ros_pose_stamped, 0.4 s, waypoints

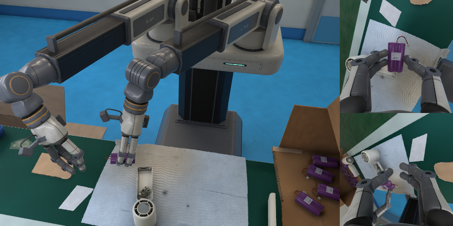R 729 -264 872, 14 48 -87, -24 -83 -50, 13, tips 0 -16 145, 12 15 147, -12 15 147. L 654 -167 844, 31 -21 -93, -92 -33 -23, 31, tips 0 23 145, 12 -24 147, -12 -25 146. Camera 1151 61 1503, -72 -14 -68, -18 98 -1
right_pose: {position: {x: 0.7290, y: -0.2639, z: 0.8720}, orientation: {x: -0.956, y: 0.136, z: -0.037, w: 0.256}}
right_gripper: {position: 0.0131}
right_thumb: {thumb_x: 0.0000, thumb_y: -0.0156, thumb_z: 0.1453}
right_index: {index_x: 0.0115, index_y: 0.0146, index_z: 0.1468}
right_middle: {middle_x: -0.0115, middle_y: 0.0147, middle_z: 0.1469}
left_pose: {position: {x: 0.6536, y: -0.1669, z: 0.8442}, orientation: {x: -0.793, y: 0.579, z: -0.192, w: 0.004}}
left_gripper: {position: 0.0309}
left_thumb: {thumb_x: 0.0000, thumb_y: 0.0231, thumb_z: 0.1449}
left_index: {index_x: 0.0115, index_y: -0.0244, index_z: 0.1465}
left_middle: {middle_x: -0.0115, middle_y: -0.0255, middle_z: 0.1461}

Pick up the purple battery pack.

right_pose: {position: {x: 0.7087, y: -0.2553, z: 0.8754}, orientation: {x: -0.931, y: 0.258, z: 0.054, w: 0.252}}
right_gripper: {position: 0.0135}
right_thumb: {thumb_x: 0.0000, thumb_y: -0.0148, thumb_z: 0.1455}
right_index: {index_x: 0.0115, index_y: 0.0140, index_z: 0.1470}
right_middle: {middle_x: -0.0115, middle_y: 0.0152, middle_z: 0.1470}
left_pose: {position: {x: 0.6556, y: -0.1468, z: 0.8552}, orientation: {x: -0.743, y: 0.590, z: -0.311, w: 0.055}}
left_gripper: {position: 0.0159}
left_thumb: {thumb_x: 0.0000, thumb_y: 0.0109, thumb_z: 0.1411}
left_index: {index_x: 0.0115, index_y: -0.0152, index_z: 0.1435}
left_middle: {middle_x: -0.0115, middle_y: -0.0161, middle_z: 0.1437}
